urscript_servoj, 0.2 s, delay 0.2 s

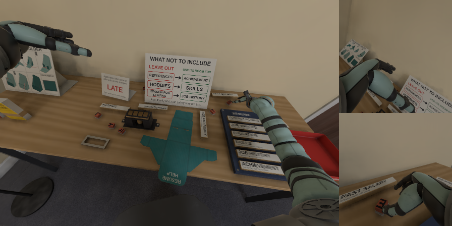R joints 24 50 6 72 46 -49 88, 607 -567 855, 64 30 -71, 43 -90 0, 30, tips 13 10 105, 13 69 105, 5 37 63. L joints 8 139 35 137 -134 46 -18, 439 117 1257, 54 -76 -37, -82 -57 -4, 81, tips 13 10 103, 18 -89 104, 3 -89 105. Torso joints 223. Base. Camera 153 -18 1343, 64 -15 -75, -19 -98 3
servoj([0.4179, 0.8763, 0.1001, 1.2587, 0.7960, -0.8608, 1.5426]) # right
rq_move(159) # right
set_thumb([0.013, 0.010, 0.105]) # right
set_index([0.013, 0.069, 0.105]) # right
set_middle([0.005, 0.037, 0.063]) # right
servoj([0.1361, 2.4226, 0.6079, 2.3932, -2.3442, 0.7950, -0.3095]) # left
rq_move(0) # left
set_thumb([0.013, 0.010, 0.103]) # left
set_index([0.018, -0.089, 0.104]) # left
set_middle([0.003, -0.089, 0.105]) # left
set_torso([0.223])
set_base([0.000, 0.000, 0.0000])

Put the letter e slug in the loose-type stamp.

servoj([0.4346, 0.8309, 0.0819, 1.2282, 0.7343, -0.8267, 1.5461]) # right
rq_move(182) # right
set_thumb([0.013, 0.015, 0.105]) # right
set_index([0.013, 0.064, 0.105]) # right
set_middle([0.005, 0.037, 0.062]) # right
servoj([0.1341, 2.4230, 0.6080, 2.3920, -2.3452, 0.7937, -0.3087]) # left
